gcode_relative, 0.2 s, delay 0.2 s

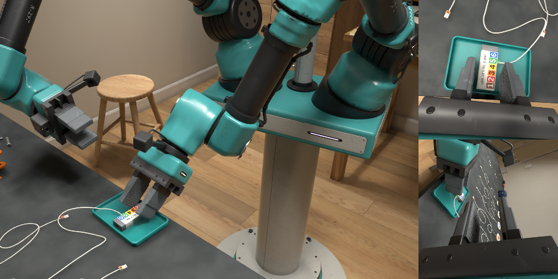R 626 -210 948, 20 97 -13, 22 8 97, 30. L 649 -82 847, 75 -19 -63, -25 -97 0, 35. Camera 1086 300 1330, -75 -41 -52, -48 88 0

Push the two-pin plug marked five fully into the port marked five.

T2 G91 G1 X-11.2 Y4.1 Z29.0
